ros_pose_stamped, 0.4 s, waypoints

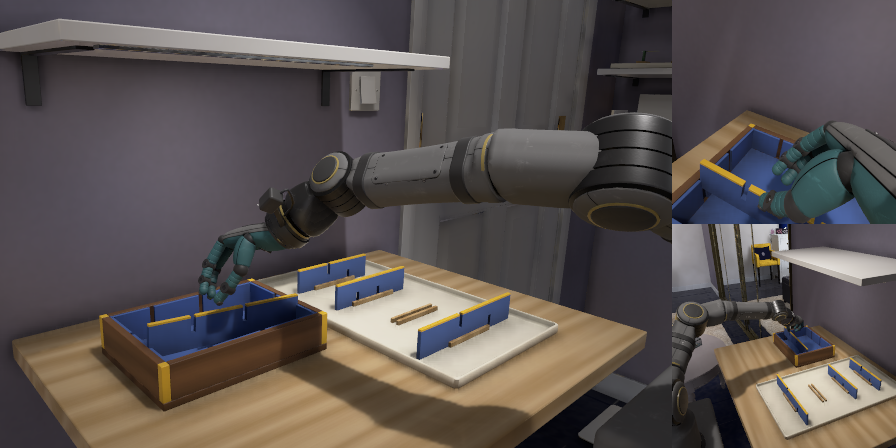R 583 394 105, 3 56 -83, 100 1 4, 19, tips 12 23 105, 16 55 105, 2 55 106. Base. Camera -19 733 360, 72 -65 -23, -67 -74 3
pose: {position: {x: 0.5826, y: 0.3938, z: 0.1053}, orientation: {x: -0.669, y: -0.683, z: -0.219, w: 0.194}}
gripper: {position: 0.0194}
thumb: {thumb_x: 0.0122, thumb_y: 0.0233, thumb_z: 0.1051}
index: {index_x: 0.0163, index_y: 0.0552, index_z: 0.1054}
middle: {middle_x: 0.0020, middle_y: 0.0552, middle_z: 0.1057}
base: {forward: 0.0000, left: 0.0000, turn_left: 0.000}

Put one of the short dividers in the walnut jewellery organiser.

pose: {position: {x: 0.5763, y: 0.4600, z: 0.1061}, orientation: {x: -0.669, y: -0.683, z: -0.220, w: 0.195}}
gripper: {position: 0.0242}
thumb: {thumb_x: 0.0129, thumb_y: 0.0209, thumb_z: 0.1043}
index: {index_x: 0.0172, index_y: 0.0572, index_z: 0.1053}
middle: {middle_x: 0.0029, middle_y: 0.0576, middle_z: 0.1052}
